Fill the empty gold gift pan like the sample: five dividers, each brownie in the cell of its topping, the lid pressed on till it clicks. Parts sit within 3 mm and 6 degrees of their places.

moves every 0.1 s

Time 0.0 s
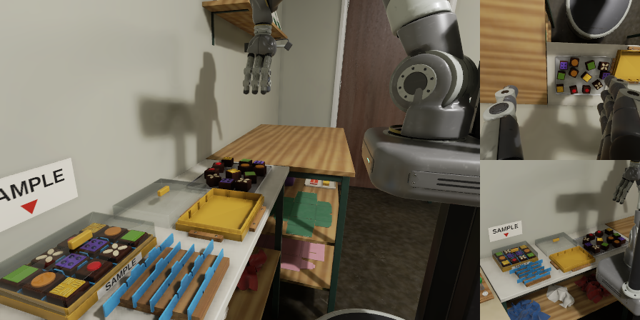C516 R519502505500600500467500405152t500408676i530590678m500590678r470590678e573409426

hold
Ri500503499r500503499
Ri500513494r500513494
Ri500520490r500520490
Ri500528483r500528483
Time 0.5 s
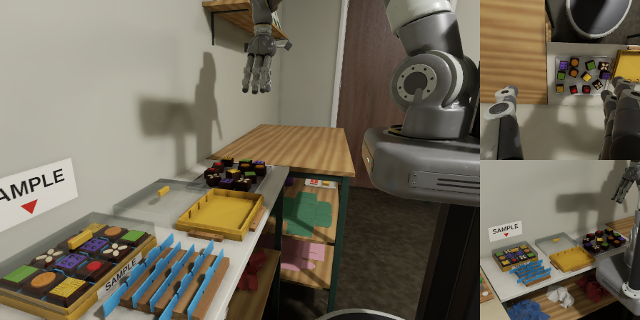C516 R519502505500600500467500405152t500408676i530606671m500590678r470606671e573409426

Ri500522485r500522485
Ri500512491r500512491
Ri500506495r500506495
hold
Rt500501500m500499500
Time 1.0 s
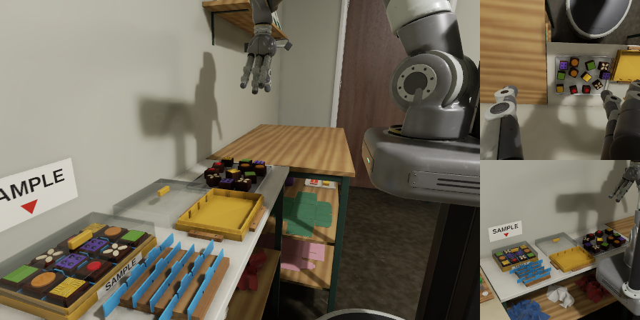C516 R519502505500600500468500405152t500407676i530623659m500590678r470623659e573409426

R496502484500503500500t500509500i500502498m500491500r500502498
R491506460500508500500t500512500m500488500
R487508442500511500500t500511499m500489499
R486509436499513500500t500509499m500490499
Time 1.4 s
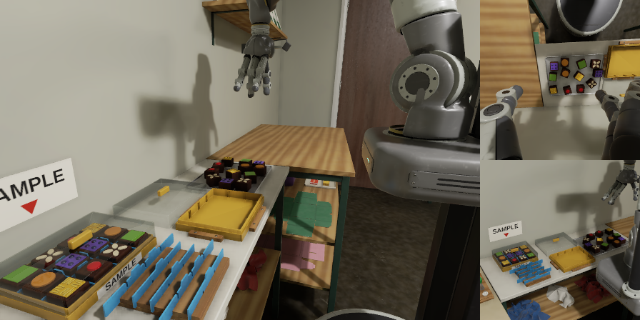C516 R516504493500600500460500408139t500417676i530623659m500580679r470623659e575406417

R486511437498514501500t500508500m500489500
R485512437498515501500t500507500m500488500
R485511435498516501500t500507500m500488500
R485511436499517500500t500507500m500488500
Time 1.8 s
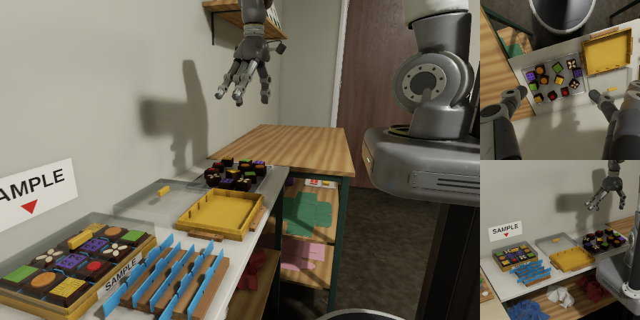C516 R508510461498600499438498422114t500427676i530622659m500564678r470622659e580403405

R485513436499517501500t500507500m500488500
R486514436498517501500t500508500m500488500
R486514436498518501500t500509500m500488500
R485514437498519502500t500509500m500488500
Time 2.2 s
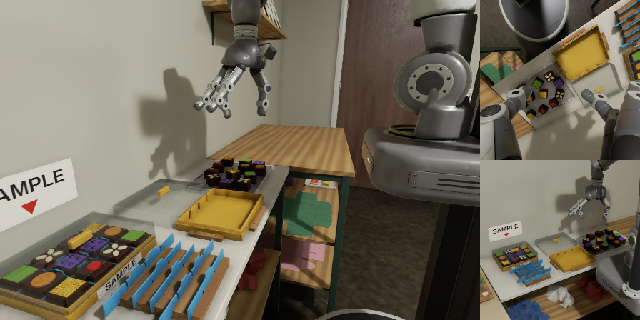C516 R501516433497600498419497442092t500435676i530622659m500550678r470622659e583401398

R486515436498519502500t500510500m500488500
R486516437499518501500t500510500m500488500
R485517437499518501500t500510500m500488500
R485518437499518502500t500509500m500488500
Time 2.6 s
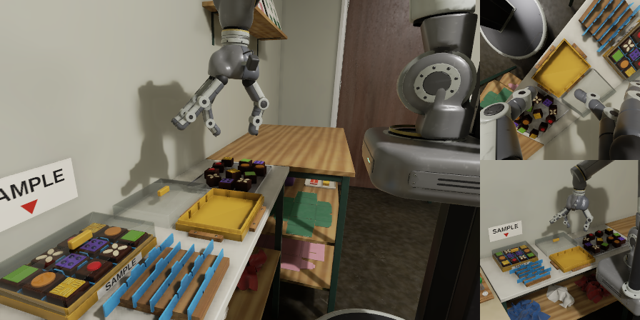C516 R493523404495600499406495467067t500446676i530622659m500536678r470622659e580402395

R486519438499518502500t500511500m500488500
R486521438499517502500t500512500m500488500
R485524439499517502500t500512500m500495500
R486526440499517502500t500512500m500495500
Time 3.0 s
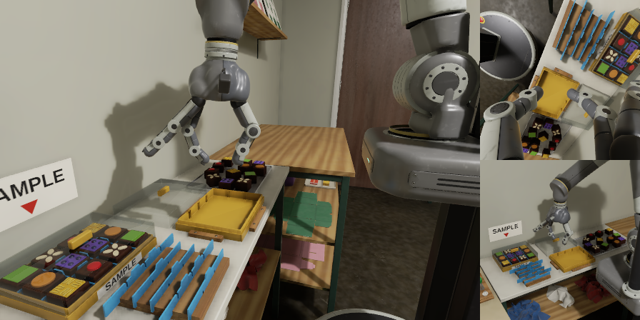C516 R487533377493600501400493494041t500458676i530622659m500523678r470622659e569404393

R486528441499516502500t500513499m500498500
R486532442499515502500t500513499
R487538447499514502500
R488544453499513502500t500506498i500501499m500489496r500501499
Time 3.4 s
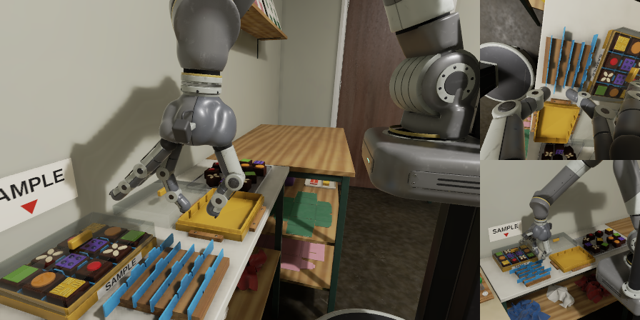C516 R480547351491600502402491518026t500471676i530622659m500521678r470622659e550412385

R491545465500510502500t500503500i500502498m500499500r500502498
R494543479t500504501m500502501
R497530492499501501500t500503501i500503497m500505502r500503497
R498512499499501501500t500503499m500496498
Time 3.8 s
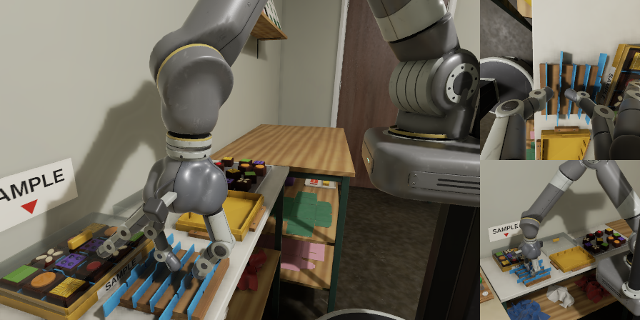C516 R478565340491600503404490526021t500475676i530621660m500520678r470621660e537421376

Rt500502500i500505496m500501500r500505496
hold
Ri500503497r500503497
hold
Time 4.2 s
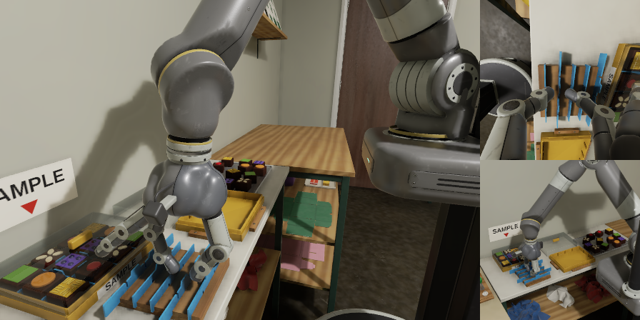C516 R477565340490599503404490527019t500477676i530625657m500520678r470625657e537421375

R500500501
R499500502
hold
hold
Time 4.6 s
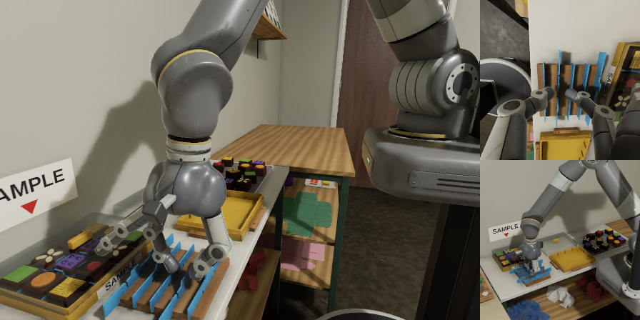C516 R477565341490599503404490527019t500477676i530625657m500520678r470625657e537421376

hold
R500505500t500505500m500495500
R500510500
R500510500t500505500m500495500
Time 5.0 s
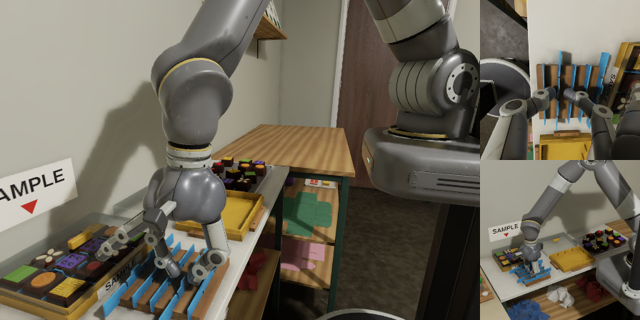C516 R477567341490599503404490527014t500480676i530625657m500517678r470625657e536422375

R500508500t500505500m500495500
R500505501t500505500m500495500
Rt500505500m500495500
R500499500t500505500m500495500
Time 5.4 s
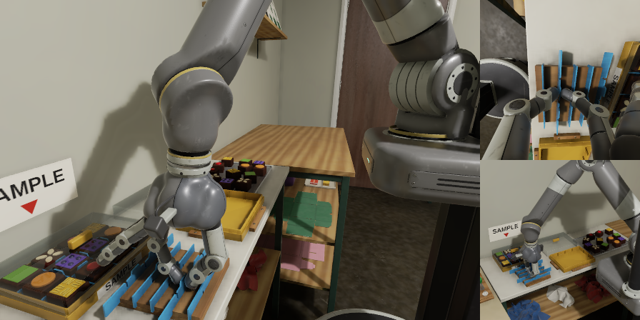C516 R477570341490599503404490527002t500486676i530625657m500511678r470625657e534424374

R500496500t500505500m500495500
R500493500t500502499m500496498
R500490500t500507496i500495504m500488494r500495504
R500485500t500512494i500493506m500481490r500493506
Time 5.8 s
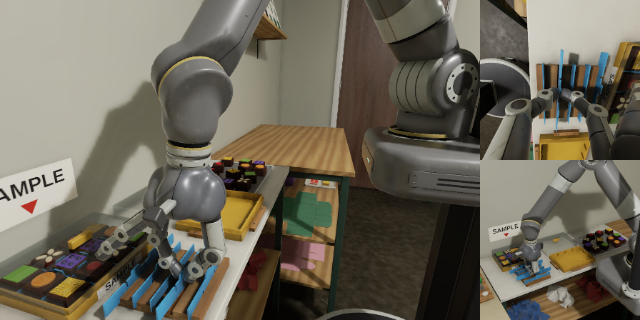C516 R477566341490599503404489527000t500488676i530622659m500509678r470622659e536422375

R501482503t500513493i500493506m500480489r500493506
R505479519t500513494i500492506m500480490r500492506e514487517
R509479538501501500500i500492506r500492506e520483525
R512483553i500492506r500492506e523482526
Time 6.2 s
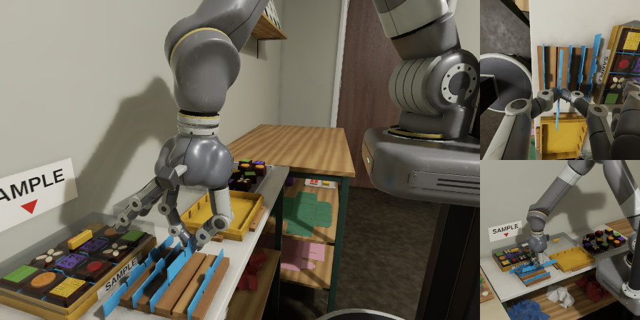C516 R479558349489599504404489527000t500489675i530614665m500508677r470614665e543416382

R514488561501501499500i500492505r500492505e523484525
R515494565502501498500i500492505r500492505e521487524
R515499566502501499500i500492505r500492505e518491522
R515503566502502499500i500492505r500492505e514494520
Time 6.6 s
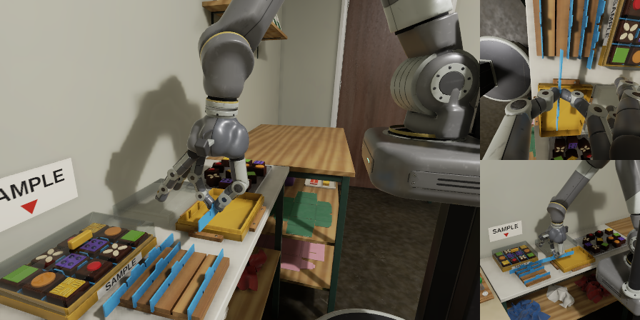C516 R487555381490599506405489529000t500489675i530604672m500508677r470604672e553410393

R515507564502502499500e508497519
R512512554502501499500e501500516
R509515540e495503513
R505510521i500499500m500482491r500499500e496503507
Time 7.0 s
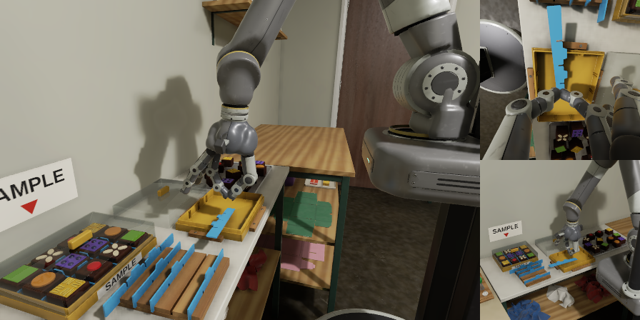C516 R492560401492599507405490530000t500490675i530599675m500507677r470599675e554410400

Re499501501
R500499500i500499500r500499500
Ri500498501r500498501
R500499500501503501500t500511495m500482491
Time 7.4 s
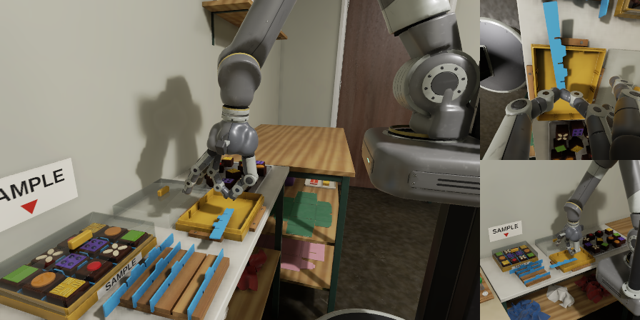C516 R493560403492599508405490530000t500490675i530597675m500507677r470597675e554410401

R499497495503515503500t500504497i500505497m500490495r500505497
R498494490504527504500t500492499i500517490m500506499r500516490
R497494488505533505500t500485501m500516502r500517490
R497496489505534505500t500485501i500516489m500517502r500516489
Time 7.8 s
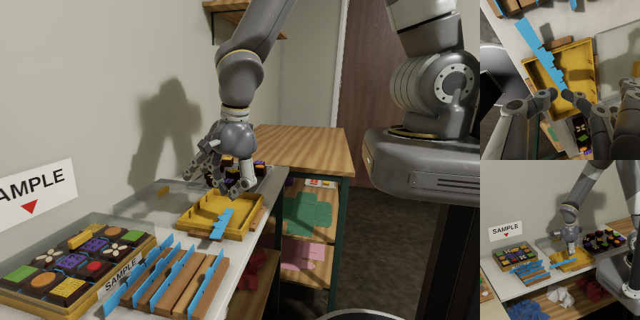C516 R492558399491598518427481565011t500481675i530612667m500516677r470612667e555409392

R496498489506533504500i500515489r500514490
R496499488507537503500t500495501r500511491
R495499487509542502500t500499500m500501500
R495500487510544501500
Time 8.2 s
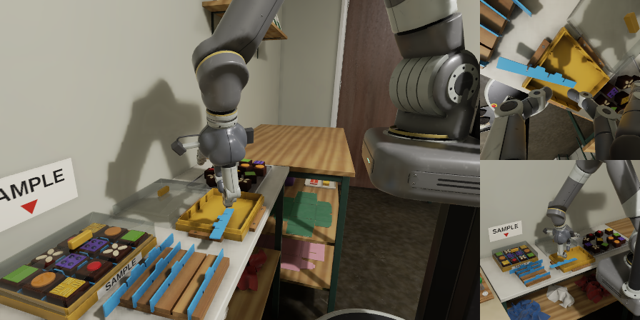C516 R490557394502595532477469592027t500474676i530624657m500524678r470621660e550413380

R494501487510545500500t500501500
R494502487509545498500m500499500r500503497e468524482
R494503488509545496500r500503497
R494503490508545494500m500499500
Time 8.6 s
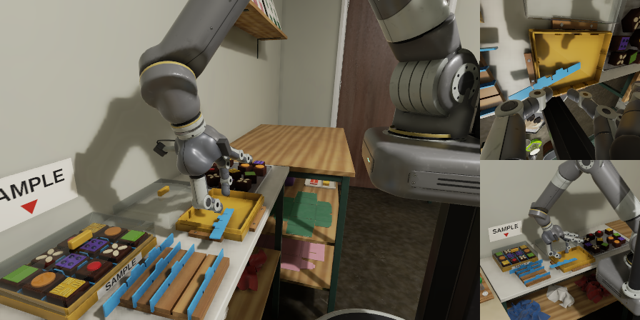C516 R488558389530589534539456581025t500474676i530624657m500523678r470620662e536423372

R494503490506545493500t500501500r500503497
R495504490504545492500r500503497
R495505491503545491500r500503497
R495506492501545491500r500503497
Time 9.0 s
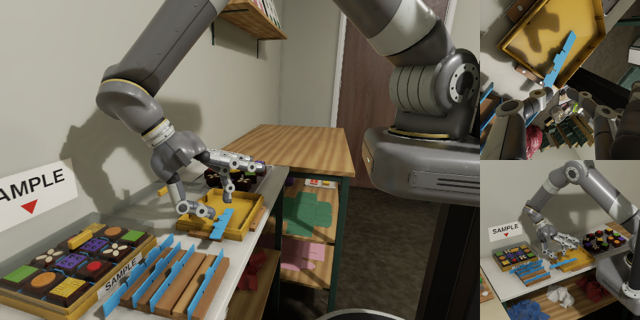C516 R486560383557582509575444535024t500475676i530624657m500523678r470617663e522437372

R496508492499545491500r500503497
R496510492498538492500e481520524
R496513490498527494500r500505496
R498511492498516497500
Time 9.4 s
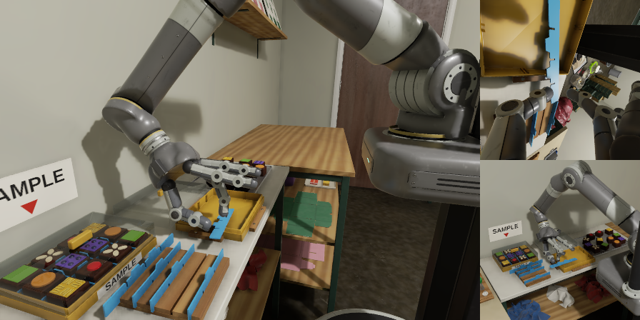C516 R484564378562575476576435496024t500475675i530624657m500523678r470617664e514446380

R499505497
Rr500505496
Rr500504496
hold
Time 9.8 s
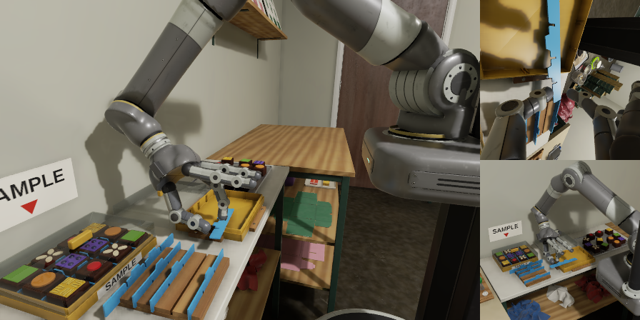C516 R484565378561575474576435495024t500475675i530624657m500523678r470622660e513447381

Rr500504496
R501500500
hold
R501500499
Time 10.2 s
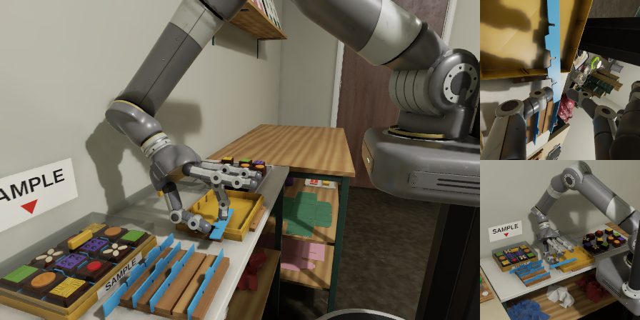C516 R484565378561575474576436495024t500475675i530624657m500523678r470621660e513447381

hold
hold
hold
R501504500
R501508500
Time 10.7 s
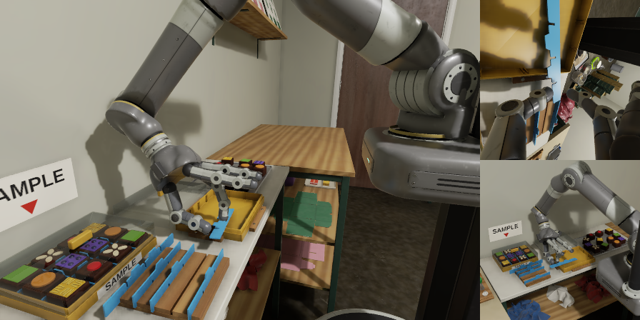C516 R484566378561575474576436495024t500475675i530624657m500523678r470621660e513447381

R501510499
R502509499
R504507499
R505504499
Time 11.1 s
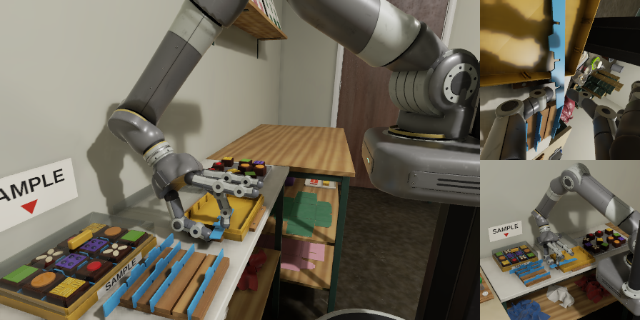C516 R485570377561575474576435495024t500475675i530624657m500523678r470621660e512449380

R506502499
R507501499
R505499500
R502498500
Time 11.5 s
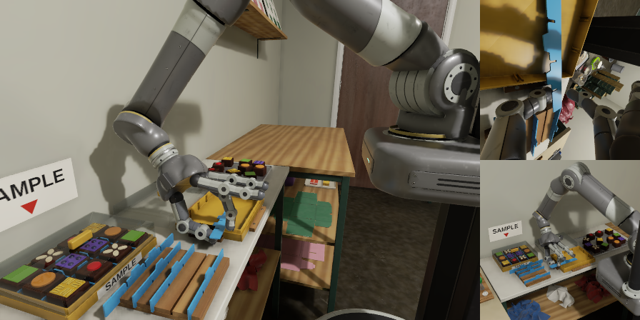C516 R488570377561575474576436495024t500475676i530624657m500523678r470621660e513448380

R501497500
R501495501r500505496
R502494501
R502494501r500503497
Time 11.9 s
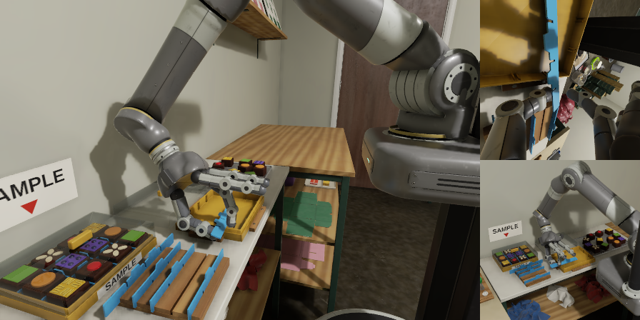C516 R488568377561575474576436495024t500475676i530624657m500523678r470624657e514446380

R502494501
R502494501
R502497500
hold
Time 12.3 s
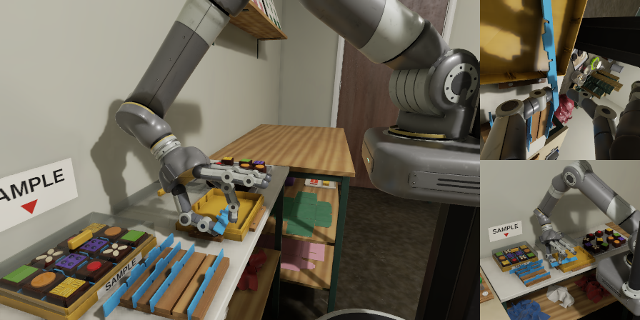C516 R489566377561575474576436495024t500475676i530624657m500523678r470625657e515444380

R500500500
hold
Rt500503501m500495500
Rt500504501
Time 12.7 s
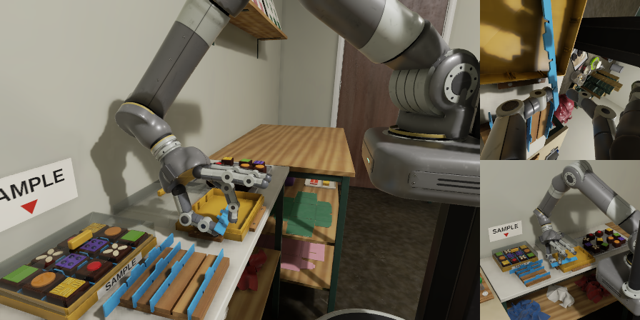C516 R489566377561575474576436495021t500476676i530624657m500521678r470625657e515444380

Rt500505500m500494500
Rt500506500m500494500
Rt500506500m500494500
Rt500506500m500494500
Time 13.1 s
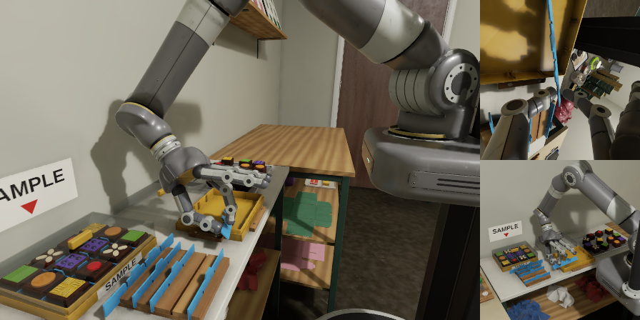C516 R489566377561575474576436495008t500482676i530624657m500514678r470625657e515444380

Rt500506500m500494500
Rt500506500m500494500
Rt500506500
R499500500t500503499m500496498r500499501
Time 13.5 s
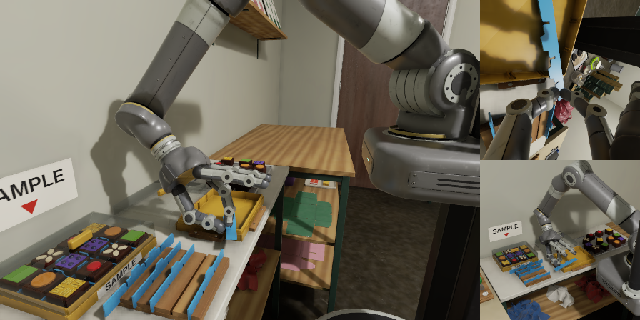C516 R489566377561575474576436495000t500488676i530624657m500509679r470625657e515444380

Rt500506497i500496503m500491496r500496504
Rt500504498i500493506m500493497r500493506
Ri500493506m500494498r500493506
Ri500492506
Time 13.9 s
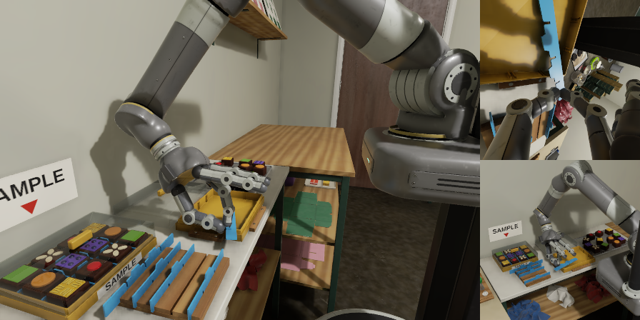C516 R489566377561575474576436495000t500489676i530618663m500508678r470618662e515445380

Rr500495504
R500499500500501504500i500495503
R501499500501502508500t500503499i500497502
R502498500502502512500m500495498
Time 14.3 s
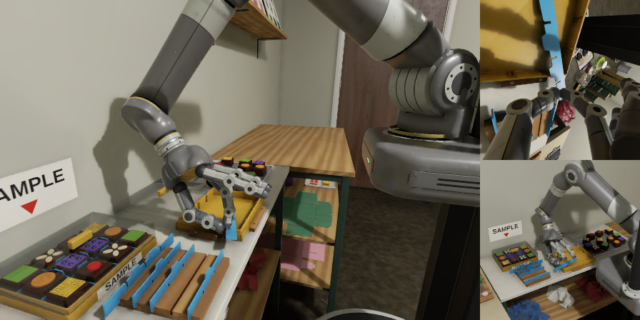C516 R489566377555580474581442493000t500489676i530612667m500508678r470615665e517441379

R502498500503502515500t500502499
R503498500504502517500i500499501r500499500
R503499501504502518500
R503500500503502518500r500499501
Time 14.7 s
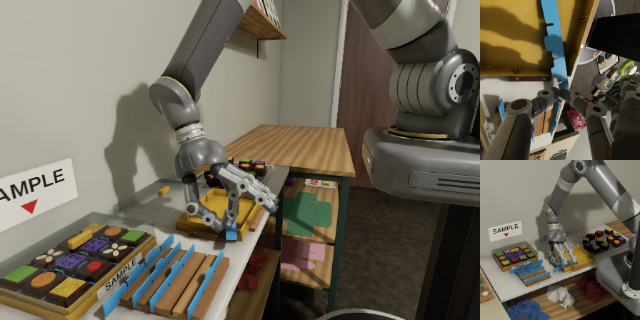C516 R490566377531592478593465487000t500488676i530611668m500508678r470613666e528429376

R503501500503502517500r500497502
R502501500503502515500r500497502
R502501500503502513500m500496498r500499500
R502501500502502509500r500499500
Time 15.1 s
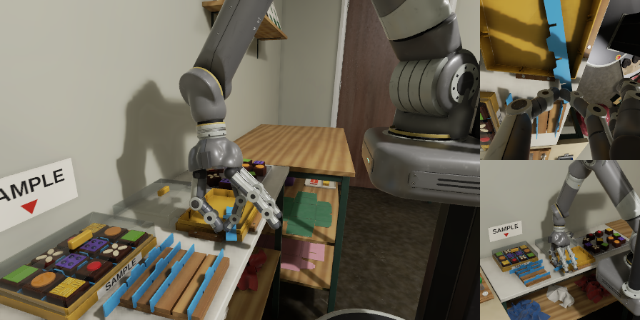C516 R490567377512597481597485483000t500488676i530611668m500508678r470611668e539420376

R501501500501501505500
hold
hold
Rt500502498r500501500
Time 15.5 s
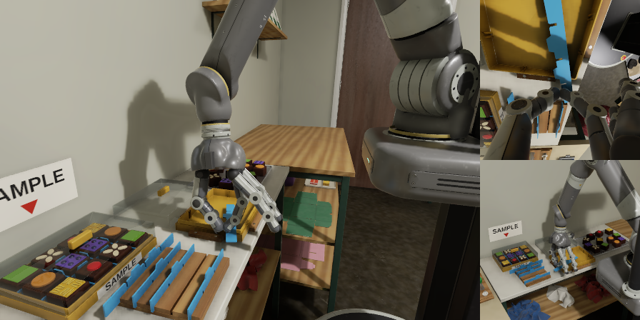C516 R490567377507598482598490482000t500488676i530611668m500508678r470610668e541419376

hold
R500499500t500501499
R500497499500497495500t500498499i500503498m500501499r500503498
R500494499499495489500t500492500i500510493m500510500r500509493
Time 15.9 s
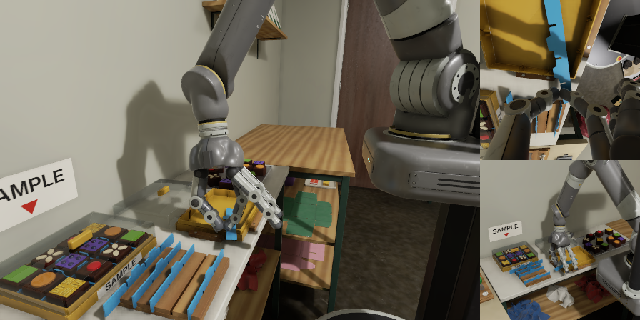C516 R490566377510598482598487484000t500487675i530611668m500508678r470611667e540419376

R499494499499493482500t500488501i500513490m500515501r500513490
R498496500499491477500t500489501i500510491m500513501r500511491
R497498499498489474500e459538500
R497500498498489473500t500497500i500504496m500502500
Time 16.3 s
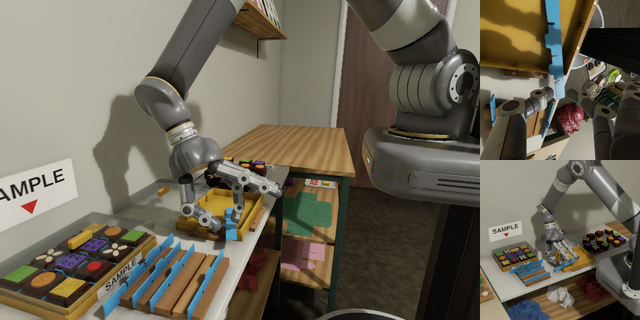C516 R490564377548586484587451500023t500476676i530620661m500522678r470624657e527431374

R497502498498491476500
R498504498499492480500i500505496
R499505498499494486500t500501500i500505496
R500507498499497491500m500499500
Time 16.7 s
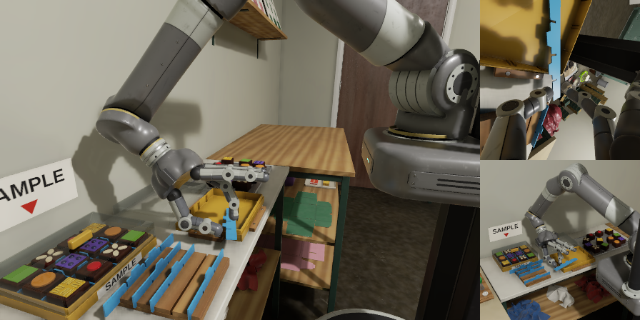C516 R490565376570570488571430510023t500476676i530624657m500522678r470625657e513448375

R501509498i500501499
R501510499t500501500i500501499
R502509499
R504508499
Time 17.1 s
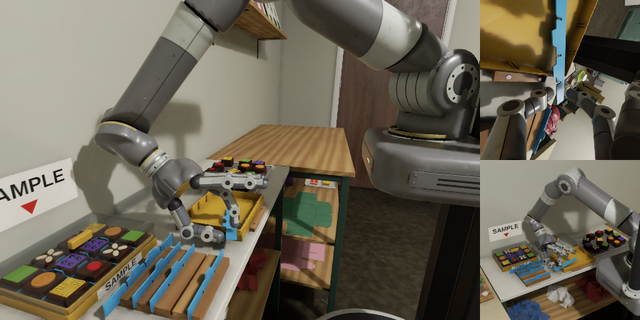C516 R491569375572569488570429510021t500477676i530624658m500521678r470625657e511452374

R506505500
R508502500
R509501500
R507500501
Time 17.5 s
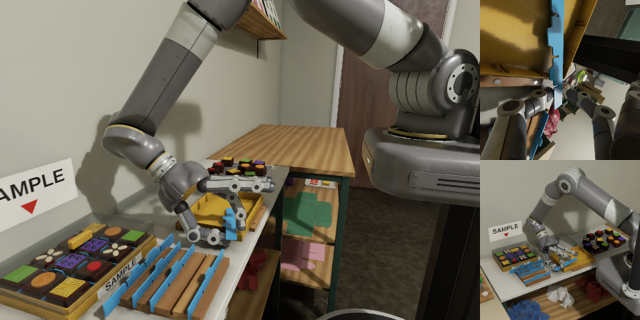C516 R494570375572569488570429510021t500477676i530624658m500521678r470625657e512451374

R504497501
R502496501
R501497500
R500499500
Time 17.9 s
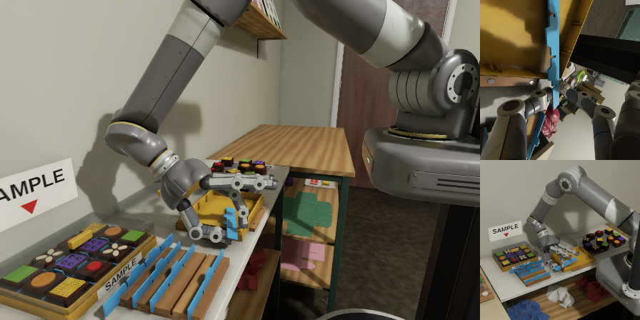C516 R495569375572569488570429510021t500477676i530624658m500521678r470625657e512450374

hold
hold
Rt500504500i500501499m500495500
R499500500t500505500
Rt500505500m500494500
